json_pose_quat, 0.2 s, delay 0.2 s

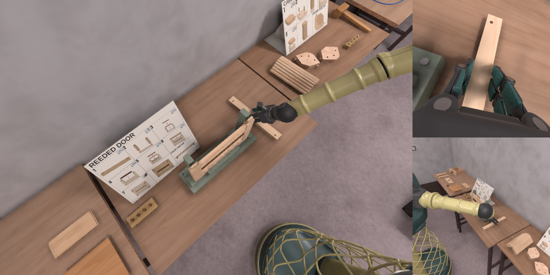R 683 -581 31, 55 -19 -81, -33 -94 -1, 40. Base. Camera 660 -18 952, 19 -34 -92, -90 -44 -3
{"arm": {"position": [0.683, -0.581, 0.031], "rotation": [0.047, 0.938, -0.162, 0.303], "gripper": 0.040}, "base": [0.000, 0.000, 0.000]}

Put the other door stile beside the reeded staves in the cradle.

{"arm": {"position": [0.682, -0.581, 0.060], "rotation": [0.075, 0.935, -0.140, 0.317], "gripper": 0.000}}
